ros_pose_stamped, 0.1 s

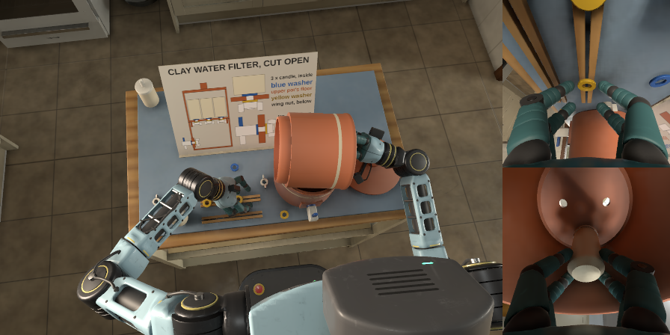R 461 -76 1097, 36 91 21, -59 5 80, 34, tips 19 -25 131, 19 25 130, -19 24 131, -19 -24 131. L 389 149 859, 0 -50 -87, 100 0 0, 32, tips 19 24 131, 19 -24 131, -19 -24 131, -19 24 131. Base. Camera 116 150 1941, 32 -3 -95, -11 -99 0
right_pose: {position: {x: 0.4614, y: -0.0760, z: 1.0972}, orientation: {x: -0.070, y: 0.623, z: 0.687, w: 0.367}}
right_gripper: {position: 0.0343}
right_thumb: {thumb_x: 0.0189, thumb_y: -0.0254, thumb_z: 0.1308}
right_index: {index_x: 0.0186, index_y: 0.0252, index_z: 0.1304}
right_middle: {middle_x: -0.0186, middle_y: 0.0244, middle_z: 0.1305}
right_ring: {ring_x: -0.0186, ring_y: -0.0245, ring_z: 0.1308}
left_pose: {position: {x: 0.3891, y: 0.1492, z: 0.8586}, orientation: {x: 0.684, y: 0.682, z: -0.184, w: 0.182}}
left_gripper: {position: 0.0316}
left_thumb: {thumb_x: 0.0190, thumb_y: 0.0238, thumb_z: 0.1306}
left_index: {index_x: 0.0186, index_y: -0.0241, index_z: 0.1309}
left_middle: {middle_x: -0.0186, middle_y: -0.0239, middle_z: 0.1314}
left_ring: {ring_x: -0.0186, ring_y: 0.0239, ring_z: 0.1313}
base: {forward: 0.0000, left: 0.0000, turn_left: 0.000}

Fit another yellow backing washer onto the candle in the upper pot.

right_pose: {position: {x: 0.4615, y: -0.0754, z: 1.0977}, orientation: {x: -0.070, y: 0.622, z: 0.687, w: 0.368}}
right_gripper: {position: 0.0188}
right_thumb: {thumb_x: 0.0180, thumb_y: -0.0099, thumb_z: 0.1266}
right_index: {index_x: 0.0206, index_y: -0.0009, index_z: 0.1204}
right_middle: {middle_x: -0.0166, middle_y: -0.0007, middle_z: 0.1206}
right_ring: {ring_x: -0.0166, ring_y: 0.0009, ring_z: 0.1208}
left_pose: {position: {x: 0.3891, y: 0.1494, z: 0.8585}, orientation: {x: 0.685, y: 0.681, z: -0.184, w: 0.182}}
left_gripper: {position: 0.0294}
left_thumb: {thumb_x: 0.0190, thumb_y: 0.0218, thumb_z: 0.1311}
left_index: {index_x: 0.0186, index_y: -0.0216, index_z: 0.1313}
left_middle: {middle_x: -0.0186, middle_y: -0.0210, middle_z: 0.1314}
left_ring: {ring_x: -0.0186, ring_y: 0.0214, ring_z: 0.1312}
